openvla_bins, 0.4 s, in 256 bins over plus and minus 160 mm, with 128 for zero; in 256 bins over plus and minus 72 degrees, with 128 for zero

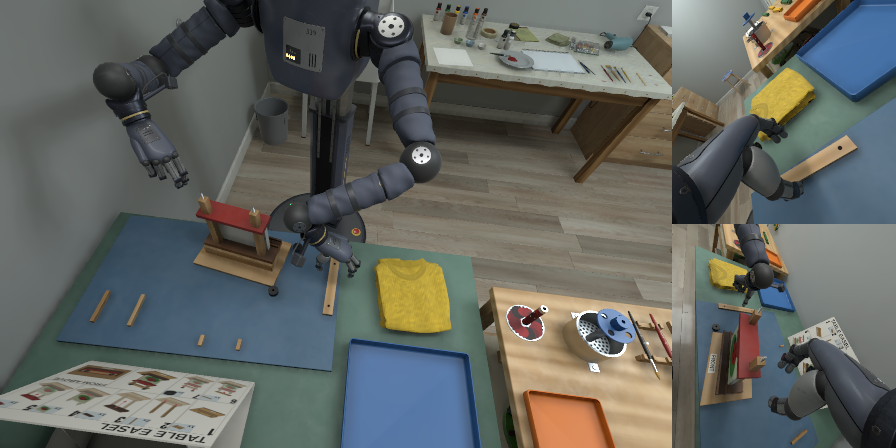R -391 -118 802, -7 61 79, 67 62 -41, 44, tips 15 17 125, 24 76 126, 7 76 125, -10 40 66, -22 39 60. L -2 129 933, -7 60 80, -99 -14 2, 70, tips 15 -4 124, 24 -90 125, 6 -89 126, -10 -40 66, -22 -39 59. Base. Camera 922, 6 -60 -80

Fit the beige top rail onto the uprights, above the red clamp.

127 128 129 128 128 128 117 128 128 128 128 128 128 128 128 128 128 128 128 128 128 128 127 128 128 128 128 128 187 128 128 128 128 128 128 128 128 128 128 128 128 128 128 128 128 128 128
